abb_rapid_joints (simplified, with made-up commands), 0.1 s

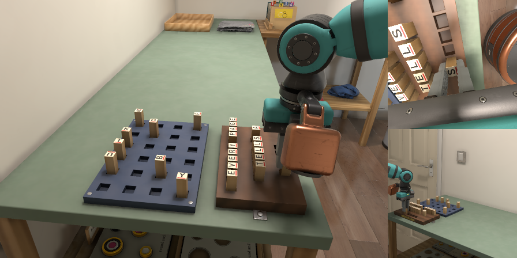R joints -24 1 110 0 69 -115, 593 239 36, 0 0 -100, -65 -76 0, 17. Camera 299 655 371, 72 -49 -49, -56 -83 1
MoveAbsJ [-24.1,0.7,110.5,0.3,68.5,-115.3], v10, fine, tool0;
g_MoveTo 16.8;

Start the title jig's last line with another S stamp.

MoveAbsJ [-24.1,0.8,110.4,0.3,68.6,-115.3], v10, fine, tool0;
g_MoveTo 29.8;
